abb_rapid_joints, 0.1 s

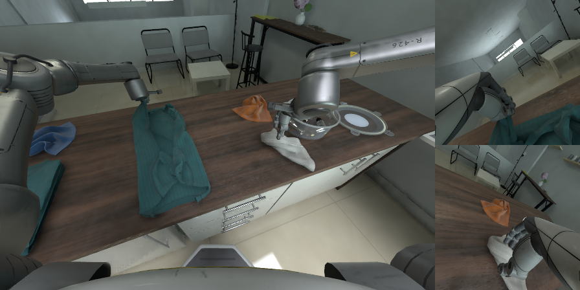R joints 110 73 -105 126 -114 68 -84, 534 -228 1004, 1 0 -100, 97 -25 1, 45, tips 14 20 134, 25 81 135, 6 81 135, -11 82 131. L joints 88 52 -105 59 -133 42 -92, 874 407 922, 35 18 -92, -81 -43 -39, 0, tips 17 -44 135, 25 -53 135, 9 -55 136, -11 -51 131. Torso joints 681. Base. Head 0 49. Camera 134 0 1377, 66 0 -75, 0 -100 0
T_ROB_R: MoveAbsJ [110.3,73.4,-105.4,126.0,-113.6,67.6,-84.0], vmax, fine, tool0;
T_ROB_R: g_MoveTo 44.6;
T_ROB_R: Set_thumb [13.6,20.3,134.3];
T_ROB_R: Set_index [24.8,81.2,135.3];
T_ROB_R: Set_middle [6.4,81.0,135.1];
T_ROB_R: Set_ring [-11.3,81.9,130.9];
T_ROB_L: MoveAbsJ [88.4,52.0,-105.2,58.6,-133.4,42.1,-91.7], vmax, fine, tool0;
T_ROB_L: g_MoveTo 0.0;
T_ROB_L: Set_thumb [17.4,-44.2,134.7];
T_ROB_L: Set_index [25.5,-53.5,135.5];
T_ROB_L: Set_middle [9.2,-55.3,136.4];
T_ROB_L: Set_ring [-11.2,-51.1,131.2];
Set_torso [681.2];
Set_base [0.0,0.0,0.0];
Set_head [0.0,48.7];

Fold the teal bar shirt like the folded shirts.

T_ROB_R: g_MoveTo 44.8;
T_ROB_R: Set_thumb [13.7,20.1,134.3];
T_ROB_L: MoveAbsJ [86.6,49.2,-104.9,54.3,-134.8,40.6,-91.0], vmax, fine, tool0;
T_ROB_L: g_MoveTo 0.1;
T_ROB_L: Set_thumb [23.1,-86.3,110.4];
T_ROB_L: Set_index [18.3,-29.7,122.9];
T_ROB_L: Set_middle [4.9,-40.1,127.8];
T_ROB_L: Set_ring [-11.2,-51.4,130.8];
Set_head [0.1,48.6];
